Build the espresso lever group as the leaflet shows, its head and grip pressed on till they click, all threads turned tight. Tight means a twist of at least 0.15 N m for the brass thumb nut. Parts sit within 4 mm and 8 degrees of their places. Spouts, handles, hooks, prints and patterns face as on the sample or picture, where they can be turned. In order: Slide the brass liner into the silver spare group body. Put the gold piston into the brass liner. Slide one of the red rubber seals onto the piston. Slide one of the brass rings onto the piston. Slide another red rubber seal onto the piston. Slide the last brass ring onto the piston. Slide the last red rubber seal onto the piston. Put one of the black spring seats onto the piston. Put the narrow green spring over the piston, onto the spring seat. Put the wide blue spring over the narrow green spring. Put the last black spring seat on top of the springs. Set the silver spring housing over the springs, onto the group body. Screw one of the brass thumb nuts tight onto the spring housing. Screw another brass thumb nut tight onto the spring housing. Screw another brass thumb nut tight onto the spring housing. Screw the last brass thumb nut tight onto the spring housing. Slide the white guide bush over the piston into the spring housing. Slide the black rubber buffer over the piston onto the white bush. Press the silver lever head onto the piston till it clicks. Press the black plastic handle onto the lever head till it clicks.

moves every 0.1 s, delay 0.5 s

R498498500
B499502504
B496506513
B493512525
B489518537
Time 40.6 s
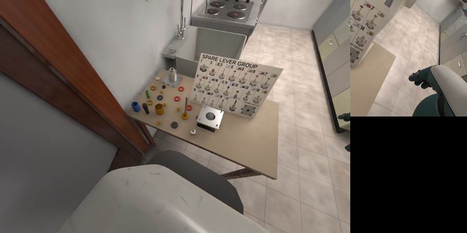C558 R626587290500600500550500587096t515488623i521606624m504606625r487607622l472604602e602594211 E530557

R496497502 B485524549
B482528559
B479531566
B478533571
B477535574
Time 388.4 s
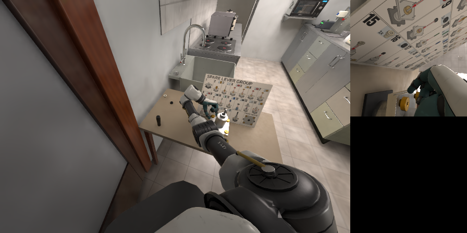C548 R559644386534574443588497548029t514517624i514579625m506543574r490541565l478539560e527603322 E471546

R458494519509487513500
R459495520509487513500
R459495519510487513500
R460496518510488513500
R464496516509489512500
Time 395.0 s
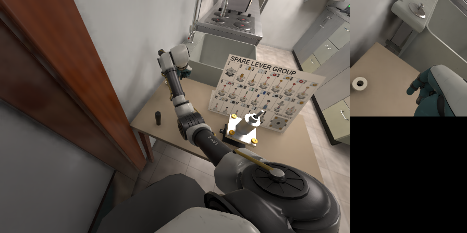C554 R509614403496600496541505591026t515518624i515575625m506543574r490540566l478539560e517601313 E471546

R476504511506492508500
R472506514507491509500
R469506515508491509500
R471505514508491509500
R476504511506492508500
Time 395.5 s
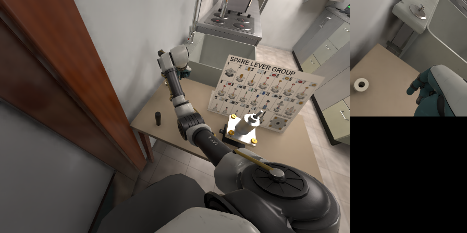C554 R507614405494600497539505592026t515518624i515575625m506543574r490540566l478539560e517601313 E471546

R483502508504494506500
R491500504
hold
R500498498501500500500
R500498498
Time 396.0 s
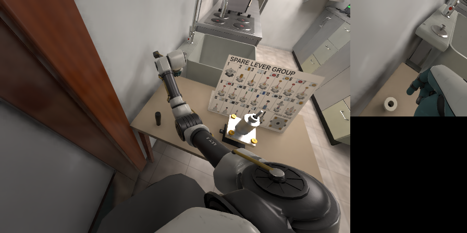C554 R493618412480598507524498597026t515518624i515575625m506543574r490540566l478539560e515601313 E471546

hold
R500504499
R500513498
R500521498
R500521498
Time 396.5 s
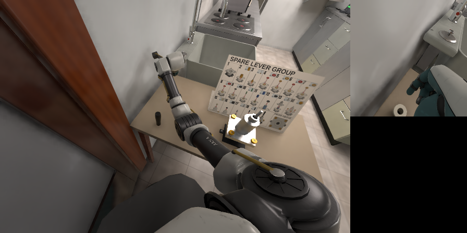C554 R490618414476597508521497598026t515518624i515575625m506543574r490540566l478539560e514601313 E471546

R500515499
R500507499
hold
hold
Rt500504500i500496500
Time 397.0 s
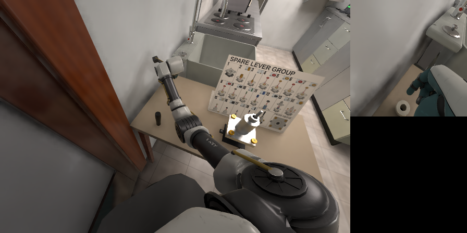C554 R490624414476597509521497598026t515518624i515575625m506543574r490540566l478539560e515603311 E471546

hold
Rt500504500
Rt500504500i500496500
Rt500504500
Rt500504500i500496500
Rt500504500i500496500
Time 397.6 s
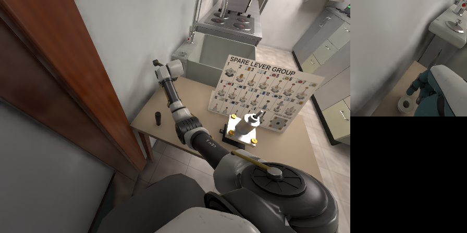C554 R490628414476597509521497598023t515520624i515573625m506543574r490540566l478539560e515604310 E471546

Rt500504500
Rt500504500i500496500
Rt500501500i500500501
Rt501504499i501496499m500500499r500500499l501500499
Rt501507498i501493498m500500497r500500497l501500497
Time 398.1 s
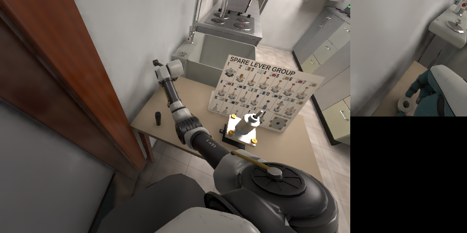C554 R490628414476597509521497598015t515526624i515569625m506543574r490540566l478539560e515604311 E471546

R500497498
R500488497500499500500t500508498i501492498m500500497r500500497l501500497
R502479496500497500500m500500497r500500497l500500498
R506474492500491500500m500500497l500500498
R510475488500485500500m500500497r500500497l500500498
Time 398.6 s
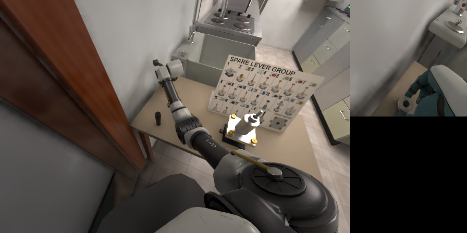C554 R490628414476597509521497598012t515528624i515567625m507543573r490540565l479539559e515604311 E471546

R513477484500481500500
R514476484500479501500m500500497r500501498l500501498
R514477483500479501500
R514477484500479500500
R514477483500479500500m500501499r500501499l500501499
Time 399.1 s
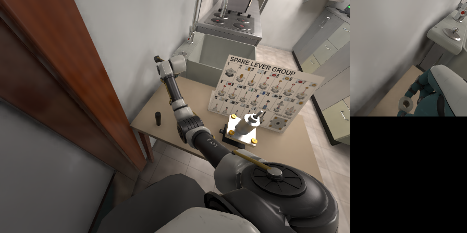C554 R491620412475597507513497599011t515529624i516566625m507544568r490540561l479539555e517603311 E471546

R514477484500480500500
R514477483499480500500
R513477483499480500500
R513477484500479501500
R513477484500480501500
